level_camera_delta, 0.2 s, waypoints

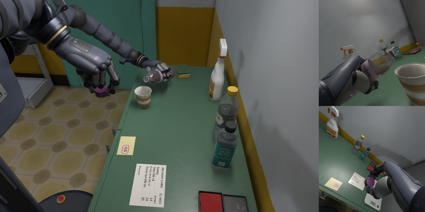R -148 303 427, 0 100 0, 100 0 -9, 24, tips 15 27 124, 23 66 126, 6 66 125, -10 43 55, -22 42 51. L 2 560 837, 43 67 -60, -68 68 27, 30, tips 16 -24 123, 21 -71 124, 4 -68 123, -12 -71 122, -27 -74 109. Camera 1506, -1 65 76, 100 2 0

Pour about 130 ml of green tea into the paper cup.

R500499499500500500485t503527490i498484495m500487495r500500500l500500500 L500499500501500500485t499482496i500508499m500500500l501504500
